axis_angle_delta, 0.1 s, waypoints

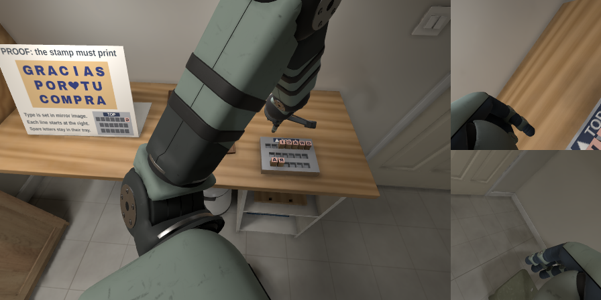R 398 -341 202, 0 0 -100, 94 -35 0, 81, tips 13 -10 103, 18 89 104, 3 90 105, -11 90 102. L 463 355 94, 1 1 -100, -68 -74 -2, 12, tips 12 -22 105, 13 -57 105, 5 -37 62, -9 -34 55. Base. Head 58 54. Camera 92 58 581, 31 50 -81, 85 -53 0

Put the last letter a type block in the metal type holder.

right position: 0.0 0.1 0.0; rotation: -0.05 -0.16 0.99 0.6
left position: -1.1 6.6 -0.1; rotation: 0.00 0.00 -1.00 10.5; gripper: 1.1; thumb: 0.0 0.0 0.0; index: 0.0 0.0 0.0; middle: 0.1 0.1 0.0; ring: 0.0 0.0 -0.1
base: 0.0 0.0 -0.1
head: -0.1 0.0
